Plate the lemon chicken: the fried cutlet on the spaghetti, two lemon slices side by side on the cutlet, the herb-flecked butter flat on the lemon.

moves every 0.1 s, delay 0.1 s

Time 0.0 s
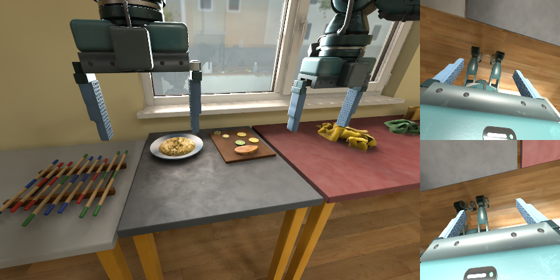C527 R557532333500600501598500521110e604491275 L481525306500600500598500520110e422483262

hold
B502499504
B508495514
B516489527
B523484541
B530480553
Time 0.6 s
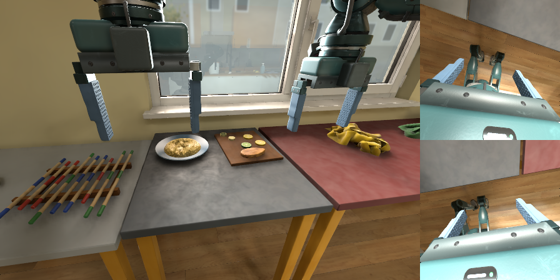C527 R557532333500600501598499521110e605491273 L481524306500600500598500520110e422483263

B536478563
B541475570
B544474574
B545473576
B544473576
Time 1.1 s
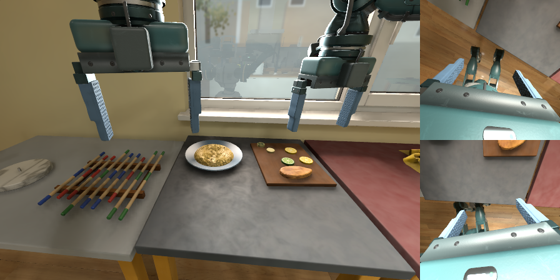C527 R557532333500600501598500520110e605491270 L481525306500600500598500520110e421483262

B542474573
B539476568
B533480558
B527483548
B520487536
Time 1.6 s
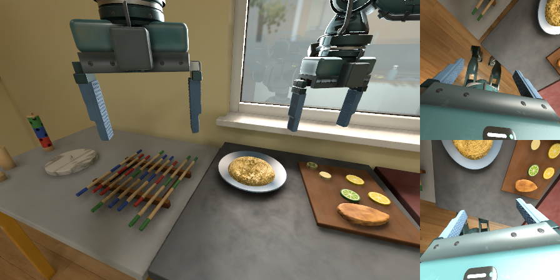C527 R557532333500600501598500520110e605491272 L481525306500600500598500520110e422483262

B513491523
hold
hold
hold
hold
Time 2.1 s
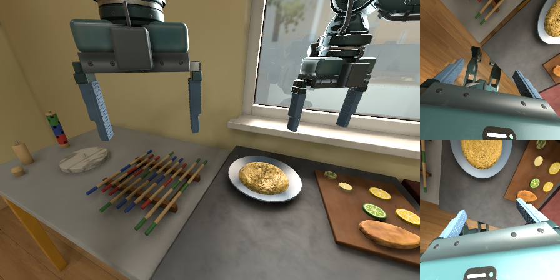C527 R557532333500600501598500521110e604491276 L481525306500600500598500520110e422483263

hold
hold
R501501500500501500472
R505504499500505500500
R510508497500511500500
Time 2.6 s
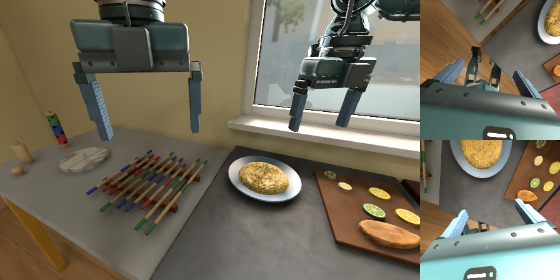C527 R558532333500600501598500519100e604491275 L481525306500600500598500520110e422483263

R518515494500520500500
R524521492500528500500
R528524491500533500500
R529525491500534500500
R530526490499535500500
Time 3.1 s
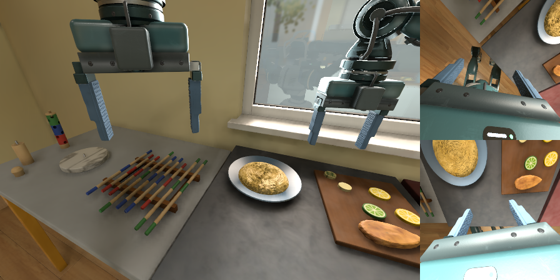C527 R569542330500600501597500474082e612495270 L481525306500600500598500520110e421483262

R530526490499535500500
R531526490500536500500
R531526491500536500500
R530525491499536499500e514517482
R529525491499535499500e511513481
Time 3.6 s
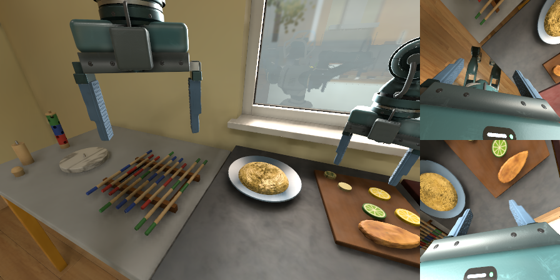C527 R586556325499600501561501421082e623506260 L481525306500600500598500520110e421483263

R530525491500535499500e509511479
R530526490500535500500e505506480
R530527490499535500500
R530529490499534500500
R526532492500530499500
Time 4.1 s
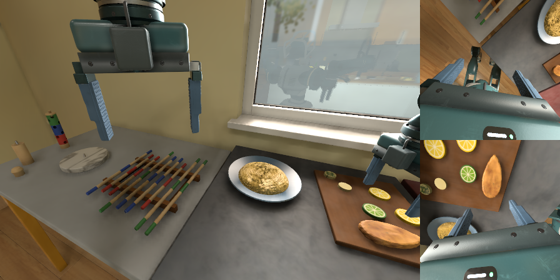C527 R602570320499600500502500400082e627511250 L481525306500600500598500520110e422483263

R521532493500524499500
R512526496500514500500
R505517499500506500500
R500509500
hold
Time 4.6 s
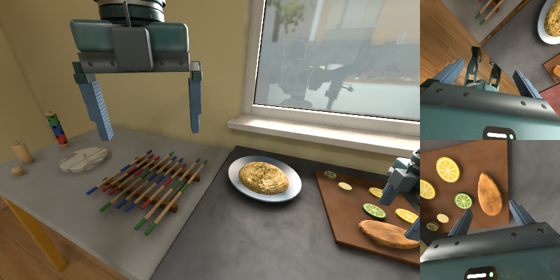C527 R609583318500600500472500404082e627510246 L481525306500600500598500520110e421483262

R500500500
hold
R500500500500500500497
R500506500
R501513499500500500497
R501519498
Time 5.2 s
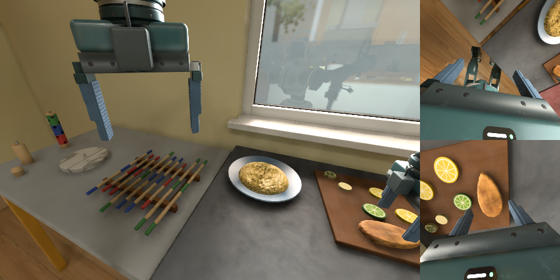C527 R609585318500600500472500404076e627511247 L481525306500600500598500520110e422483263

R501522498499500500497
R501521499
R501517499
R501512499
R501508499
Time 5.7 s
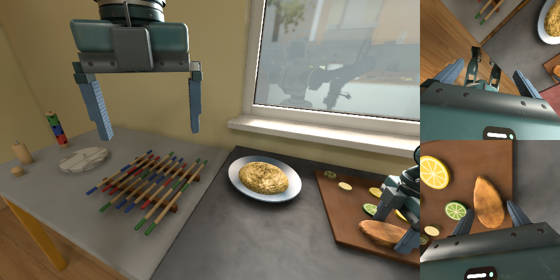C527 R610595317500600499472499404073e628513249 L481525306500600500598500520110e421483262

hold
R500501500
hold
R500500500500500499497
hold
hold
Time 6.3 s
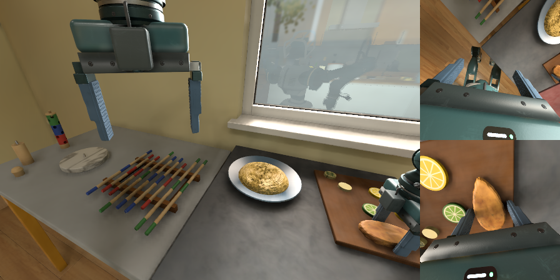C527 R610596317500600499472500404073e628514250 L481525306500600500598500520110e422483262

hold
hold
R500500500500500500497
hold
R500500500500500500497
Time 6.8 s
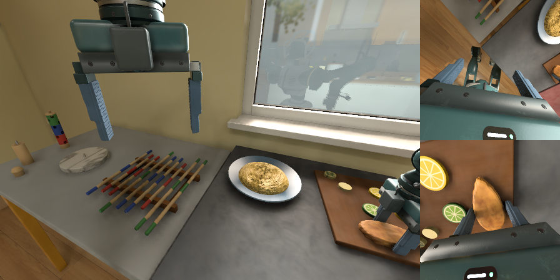C527 R610596317501600499472500404067e628514250 L481525306500600500598500520110e422483262

hold
R500500500500500500497
hold
R500500500500500500497
hold
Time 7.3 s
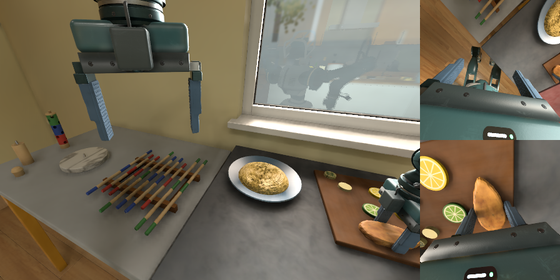C527 R610596317501600499472500404061e628514250 L481525306500600500598500520110e422483262

R500500500500500500497
hold
R500500500500500500497
hold
R500500500500500500497
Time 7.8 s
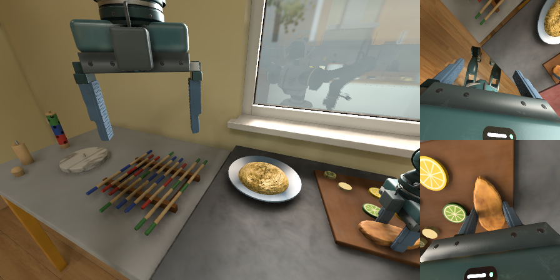C527 R610596317501600499472500404053e628514250 L481525306500600500598500520110e422483262

hold
hold
R500497500
R500491500
R500481500
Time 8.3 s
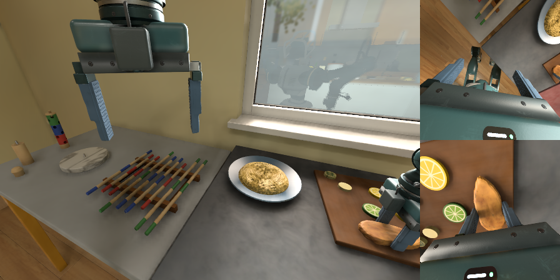C527 R610595317501600499472500404051e628513249 L481525306500600500598500520110e421483262

R500472500
R499468502
R496470504
R494477506
R494487506
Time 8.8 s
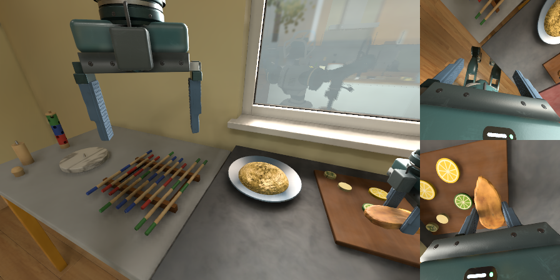C527 R609581318501600500472500404051e627510247 L481525306500600500598500520110e422483262

R495494505
hold
hold
hold
R495500505
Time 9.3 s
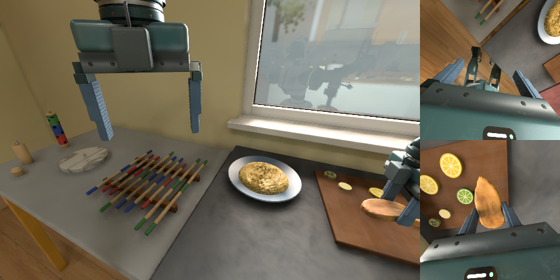C527 R607579319501600499472500404051e627510248 L481525306500600500598500520110e422483263

R488500512
R479500521e502509525
R472500528501500500500e500511535
R469500530e495507539
R469499530e488495538
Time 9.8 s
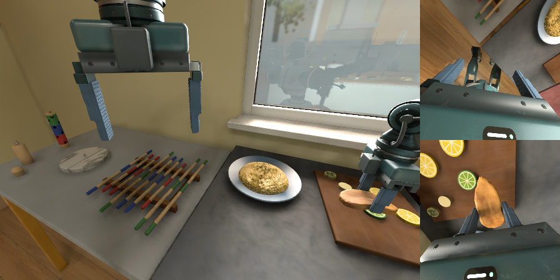C527 R597579329501600500472500404051e627514258 L481525306500600500598500520110e422483262

R468499532e479483539
R465499535e471476541
R463499536
R463498537
R463498538
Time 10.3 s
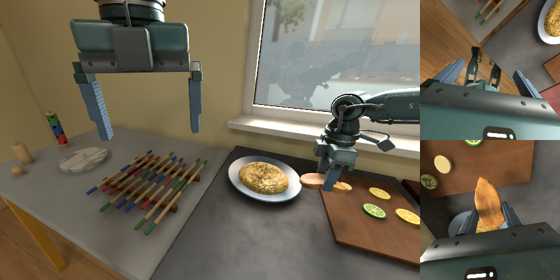C527 R579579346501600500472500404051e615506280 L481525306500600500598500520110e422483262

R463499538
R462499538e465502536
R462499537e467509534
R466503533e468511530
R470508530e472515527
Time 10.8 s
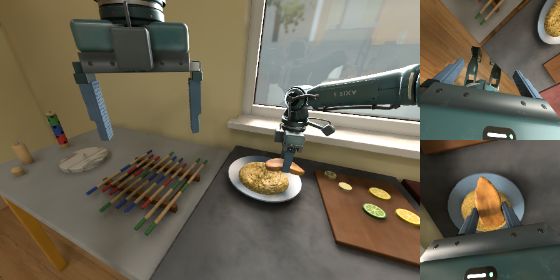C527 R559579365500600500473500404051e596505300 L481524306500600500598500520110e422482262

R477516523e480517522
R486523515e487516516
R494524508
R497521503
R499516500
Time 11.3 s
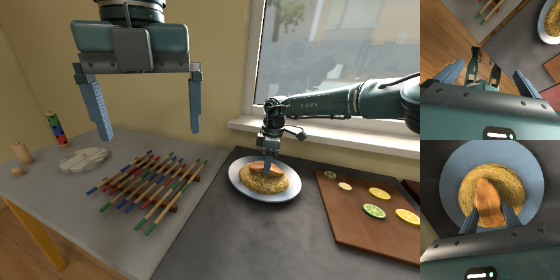C527 R550589374500600500473500404051e586513310 L481525306500600500598500520110e421483262

R500511500500500500524
R501507500
hold
hold
hold
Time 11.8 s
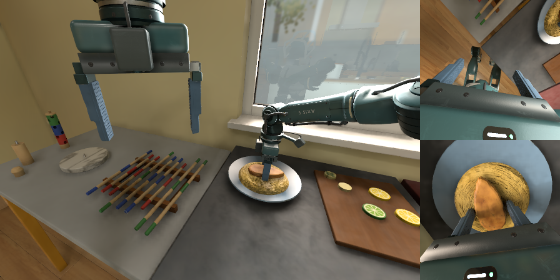C527 R550593374500600500473500404075e585515311 L481525306500600500598500520110e421483263

hold
R500492500
R502483499
R511476494
R523475487500500500495
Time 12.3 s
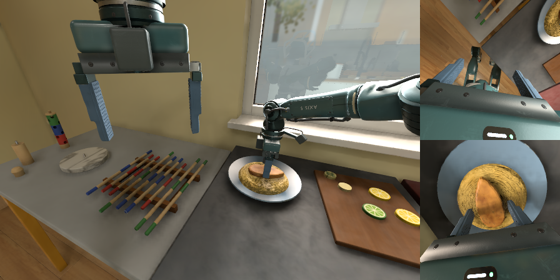C527 R551589374500600500473500404075e586514311 L481525306500600500598500520110e422483262

R536482481
R543493477
R547500475
R547501475
R546500475e538512468
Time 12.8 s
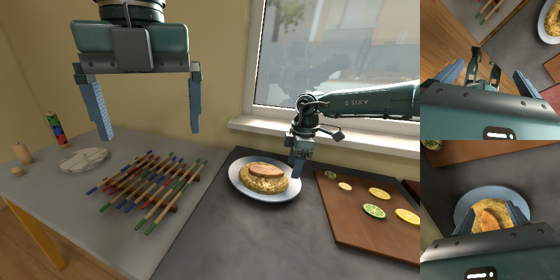C527 R572583363500600501473500404070e602510298 L481525306500600500598500520110e421483263

R546500475500500500500
R547501475
R547501475
R546501475
R546501476
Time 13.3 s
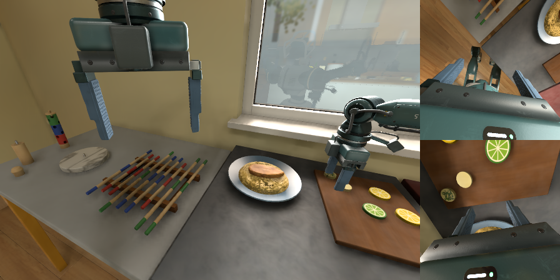C527 R597583350500600501472501404070e621518281 L481524306500600500598500520110e422483262

R547501476
R547502476
R546503477500499500500e511577480
R545504478
R543505478e498546489
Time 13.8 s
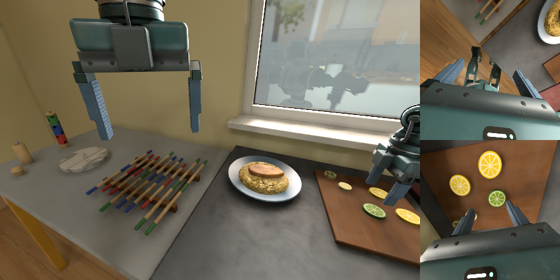C527 R621584337499600502473501404070e632546266 L481524306500600500598500520110e421483262

R536504481e499522489
R526503485e501507489
R517501490
R509500495
hold
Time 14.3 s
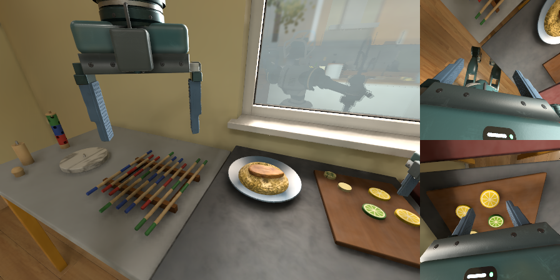C527 R635586330499600501473501404070e631560260 L481525306500600500598500520110e421483263

hold
hold
R501508500499500500497e501498498
R501516500499500500496e502497494
R501521499
R501521499500500499497
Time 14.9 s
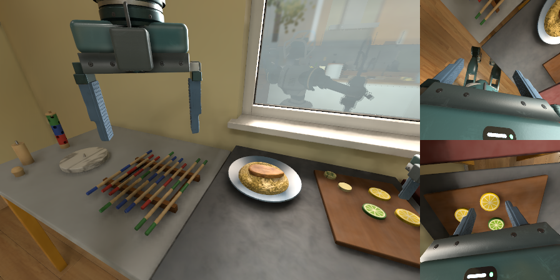C527 R636589329499600500473500404066e632560259 L481525306500600500598500520110e422483262

R501517500
R501511500500500500497
R500505500
R500502500500500500497
hold
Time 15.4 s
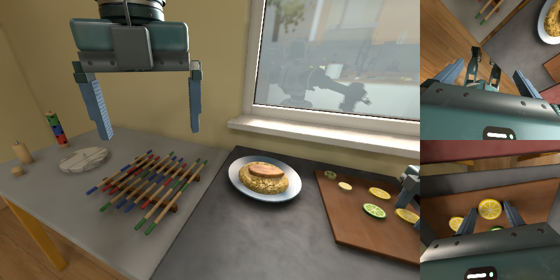C527 R636596329500600499473499404060e631562257 L481524306500600500598500520110e422483262

R500500500500500500497
hold
R500500500500500500497
hold
R500500500500500500497
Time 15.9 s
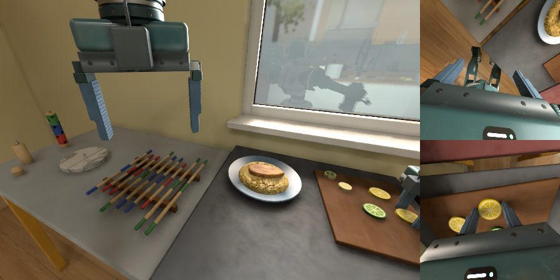C527 R636596329500600499473499404051e631562257 L481524306500600500598500520110e422483262

hold
R500498500500501500497
R500491500
R500483500
R498474501
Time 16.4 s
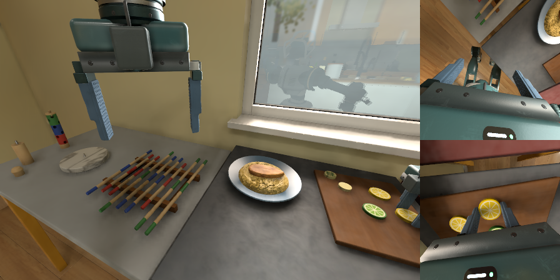C527 R636595329500600499472500404046e631562257 L481524306500600500598500520110e422483262

R495469503
R493475504
R492486504
R494495503
hold
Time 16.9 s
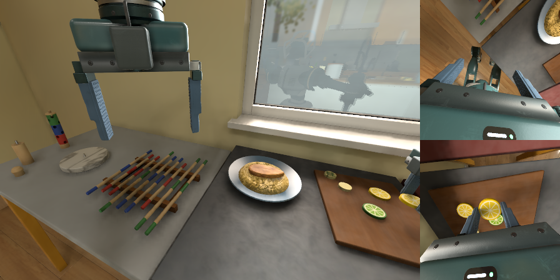C527 R633583331500600500472500404046e632556261 L481524306500600500598500520110e422483262

hold
hold
R493499503
R484498508
R472497514
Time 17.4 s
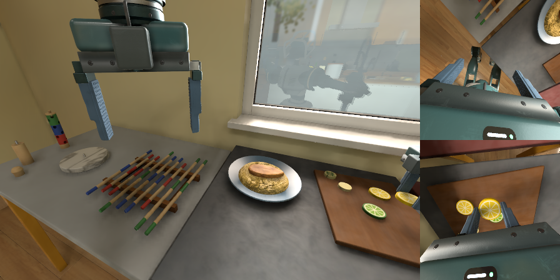C527 R631582332500600500472500404046e632554261 L481524306500600500598500520110e421483262

R462497519
R455497521
R452497523
R452497524
R452498524e482460528
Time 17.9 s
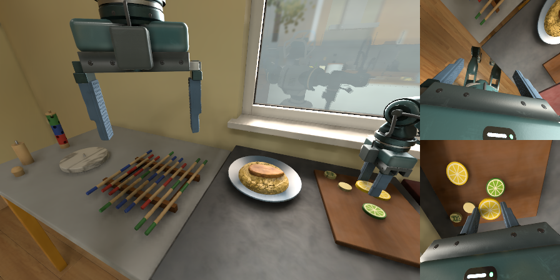C527 R609581343501600499472500404046e630536269 L481524306500600500598500520110e422483262

R451499524e478467531
R451499524e474472533
R450499525e470475535
R450499525e468479534
R451500525501500500500e466484533
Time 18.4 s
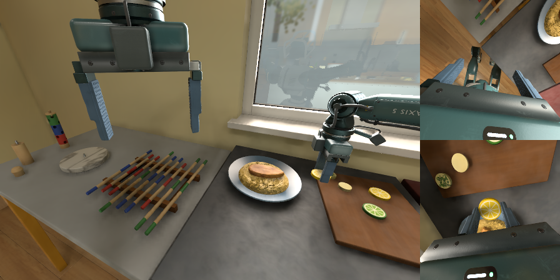C527 R583580355500600499473499404046e617518286 L481524306500600500598500520110e422483262

R451500525
R452500525
R452499525
R455500523
R460502520
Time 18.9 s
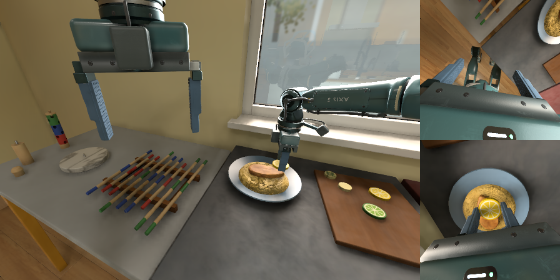C527 R557580368500600500473500404046e597512303 L481524306500600500598500520110e422482262

R466506517
R473511514e477511516
R482516510e488516512
R491518505e496515508
R497514502e499510505
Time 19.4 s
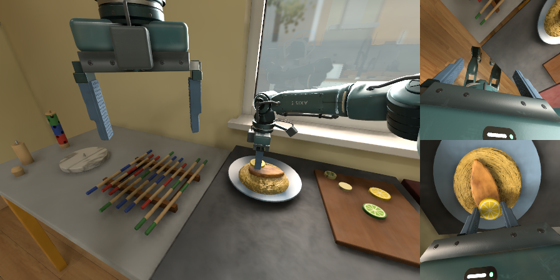C527 R543586375500600500473500404046e583516313 L481524306500600500598500520110e422483262

R499510500500500500517
hold
hold
hold
hold
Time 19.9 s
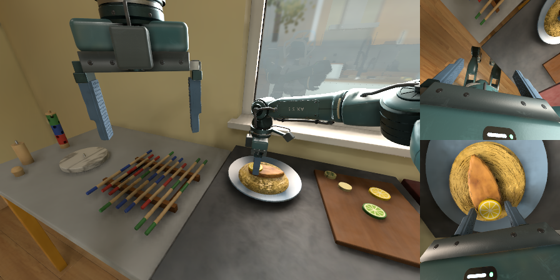C527 R542589376500600500473500404063e583519314 L481524306500600500598500520110e422482262

hold
R501493500
R503484499
R514477496
R527476493500500500507
R540483489
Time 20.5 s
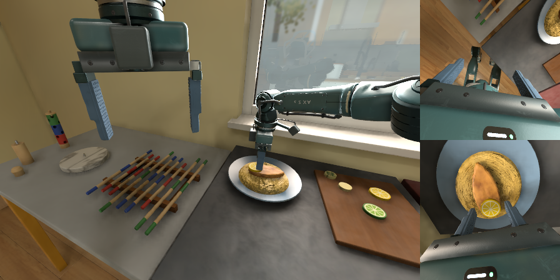C527 R546582375500600500473500404064e585516312 L481524306500600500598500520110e422483262

R547493487
R551499486e538505478
R551501485e537508477
R551501485e534509477
R551500486
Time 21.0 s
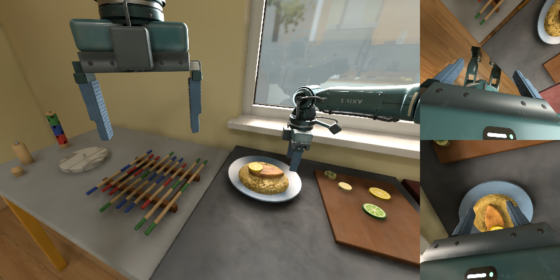C527 R571579368500600500473500404070e602516301 L481524306500600500598500520110e421483262

R552500486
R550500486
R550501486
R551502487
R551503487
